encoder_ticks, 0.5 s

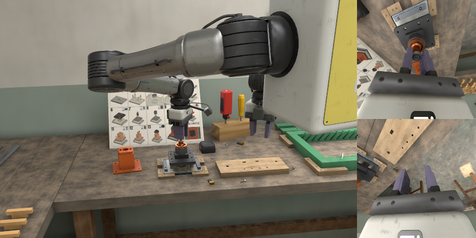R joints 79 17 -106 124 71 -80 156, 320 -6 179, 0 0 -100, -73 -68 0, 37. L joints 76 44 -100 103 74 -73 -70, 492 216 140, 1 1 -100, -74 68 0, 20. Torso joints 486. Base. Camera -525 550 564, 90 -29 -32, -31 -95 -2
2950,2247,844,3455,2853,1138,3828,37,2907,2551,910,3221,2893,1215,1247,20,486,0,0,2048

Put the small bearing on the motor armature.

2949,2247,844,3456,2853,1138,3829,37,2889,2545,908,3207,2882,1225,1270,0,486,0,0,2048
